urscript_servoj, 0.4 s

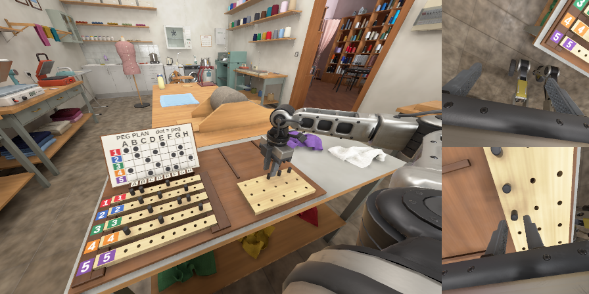R joints 74 92 -79 111 -91 86 -55, 338 -440 72, 0 1 -100, -97 26 0, 28. L joints -29 129 39 127 119 -73 55, 333 228 183, 0 0 -100, 0 -100 0, 110. Torso joints 348. Base. Head -36 33. Camera 112 -52 441, 68 -49 -55, -59 -81 0
servoj([1.2948, 1.6007, -1.3713, 1.9455, -1.5827, 1.4951, -0.9604]) # right
rq_move(190) # right
servoj([-0.5088, 2.2456, 0.6815, 2.2178, 2.0795, -1.2779, 0.9610]) # left
rq_move(0) # left
set_torso([0.348])
set_base([0.000, 0.000, 0.0000])
set_head([-0.6283, 0.5771])

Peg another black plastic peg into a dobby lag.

servoj([1.2841, 1.6037, -1.3785, 1.9384, -1.5912, 1.4794, -0.9695]) # right
set_base([0.000, 0.000, -0.0001])
